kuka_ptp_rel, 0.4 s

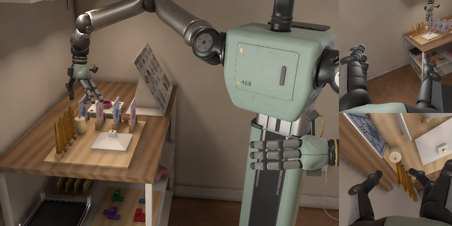R joints 27 117 -53 89 -58 28 -15, 301 -716 987, 15 3 -99, -10 100 2, 60, tips 0 -40 145, 23 103 129, 0 38 147, -23 102 129. L joints -4 56 15 134 -49 21 136, 442 143 1118, 34 -92 -17, -90 -27 -35, 126, tips 0 76 145, 23 -74 147, 0 -74 147, -23 -74 147. Torso joints 726. Base. Camera 1161 422 1536, -73 -56 -40, -62 79 2

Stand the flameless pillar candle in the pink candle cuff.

R: PTP_REL {A1 -0.05, A2 -3.69, A3 -3.55, A4 -0.58, A5 3.76, A6 -2.92, A7 0.12}
R: GRIP(61.1)
L: PTP_REL {A1 -0.05, A2 0.00, A3 0.03, A4 -0.06, A5 0.00, A6 0.06, A7 -0.05}
